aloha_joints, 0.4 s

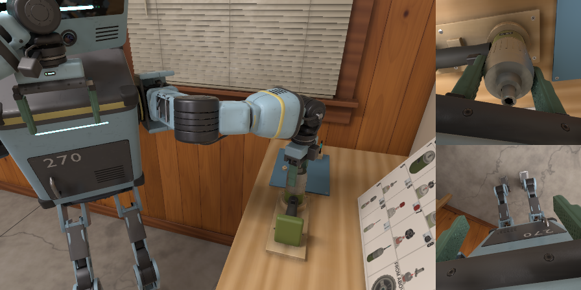R joints 136 6 -59 102 -59 115 -71, 299 3 370, 0 0 -100, 0 -100 0, 110. L joints 127 -4 97 104 80 81 -71, 375 564 118, 0 0 -100, -46 89 0, 56. Torso joints 425. Base. Camera 930 73 615, -81 35 -48, 40 92 -1
[2.218, -0.075, 1.690, 1.809, 1.388, 1.422, -1.234, 0.51, 2.377, 0.109, -1.029, 1.787, -1.033, 2.011, -1.238, 1.00, 0.425, 0.000, 0.000, 0.000]

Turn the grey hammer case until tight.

[2.261, -0.075, 1.727, 1.815, 1.350, 1.380, -2.058, 0.60, 2.377, 0.110, -1.028, 1.789, -1.032, 2.011, -1.237, 1.00, 0.425, 0.000, 0.000, 0.000]
